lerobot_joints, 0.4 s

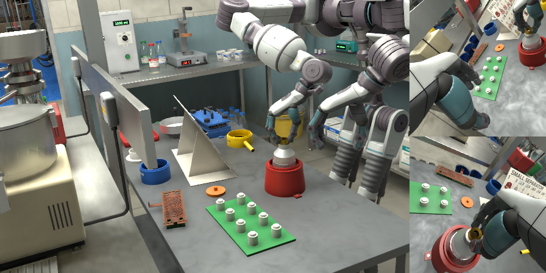R joints 109 -3 -115 109 67 -95 148, 505 181 197, 0 0 -100, 83 -56 0, 21, tips 21 36 153, 34 79 154, 9 76 155. L joints 93 89 -86 100 116 -57 -49, 569 540 305, 1 0 -100, -65 76 -1, 69, tips 21 -13 153, 34 -102 155, 9 -103 155. Torso joints 543. Base. Camera 1265 1349 716, -35 -88 -34, -91 40 -9
{"right_j1.pos": 108.6, "right_j2.pos": -2.5, "right_j3.pos": -114.7, "right_j4.pos": 108.7, "right_j5.pos": 67.0, "right_j6.pos": -95.5, "right_j7.pos": 148.0, "right_grip.pos": 18, "right_thumb_x.pos": 21.4, "right_thumb_y.pos": 35.6, "right_thumb_z.pos": 152.6, "right_index_x.pos": 34.0, "right_index_y.pos": 78.7, "right_index_z.pos": 154.3, "right_middle_x.pos": 8.8, "right_middle_y.pos": 75.9, "right_middle_z.pos": 154.7, "left_j1.pos": 93.4, "left_j2.pos": 88.9, "left_j3.pos": -86.5, "left_j4.pos": 99.7, "left_j5.pos": 115.9, "left_j6.pos": -56.6, "left_j7.pos": -48.6, "left_grip.pos": 58, "left_thumb_x.pos": 21.1, "left_thumb_y.pos": -12.9, "left_thumb_z.pos": 153.0, "left_index_x.pos": 33.6, "left_index_y.pos": -102.3, "left_index_z.pos": 154.8, "left_middle_x.pos": 8.6, "left_middle_y.pos": -102.5, "left_middle_z.pos": 154.8, "t1.pos": 543.2, "forward.pos": 0.0, "left.pos": 0.0, "turn_left.pos": 0.0}

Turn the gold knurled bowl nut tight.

{"right_j1.pos": 104.5, "right_j2.pos": -2.5, "right_j3.pos": -111.1, "right_j4.pos": 105.9, "right_j5.pos": 68.4, "right_j6.pos": -102.2, "right_j7.pos": 151.9, "right_grip.pos": 5, "right_thumb_x.pos": 24.6, "right_thumb_y.pos": 46.3, "right_thumb_z.pos": 150.0, "right_index_x.pos": 32.4, "right_index_y.pos": 73.6, "right_index_z.pos": 153.8, "right_middle_x.pos": 8.8, "right_middle_y.pos": 71.9, "right_middle_z.pos": 153.7, "left_j1.pos": 93.3, "left_j2.pos": 88.9, "left_j3.pos": -86.5, "left_j4.pos": 99.6, "left_j5.pos": 116.0, "left_j6.pos": -56.6, "left_j7.pos": -48.6, "left_grip.pos": 59, "left_thumb_x.pos": 21.1, "left_thumb_y.pos": -12.9, "left_thumb_z.pos": 153.0, "left_index_x.pos": 33.6, "left_index_y.pos": -102.5, "left_index_z.pos": 154.8, "left_middle_x.pos": 8.5, "left_middle_y.pos": -102.8, "left_middle_z.pos": 154.8, "t1.pos": 543.1, "forward.pos": -0.1, "left.pos": -0.1, "turn_left.pos": 0.0}
